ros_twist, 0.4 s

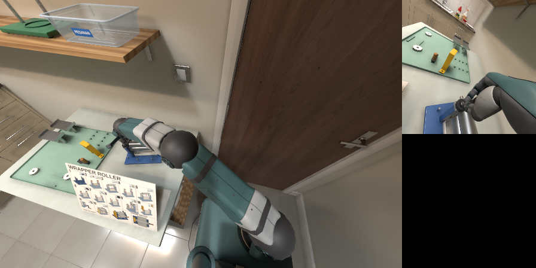R 325 703 164, -8 5 -100, 48 88 0, 0, tips 11 45 119, 17 57 124, 7 45 63. Base. Camera 13 189 804, 59 13 -80, 21 -98 0

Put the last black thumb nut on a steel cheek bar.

twist: {linear: {x: 0.006, y: 0.004, z: 0.011}, angular: {x: 0.02, y: -0.01, z: -0.01}}
gripper: {position: 0.000}
thumb: {thumb_x: 0.000, thumb_y: -0.001, thumb_z: 0.000}
index: {index_x: -0.001, index_y: 0.001, index_z: 0.002}
middle: {middle_x: 0.000, middle_y: -0.003, middle_z: 0.008}
cmd_vel: {linear: {x: 0.000, y: 0.000}, angular: {z: 0.002}}
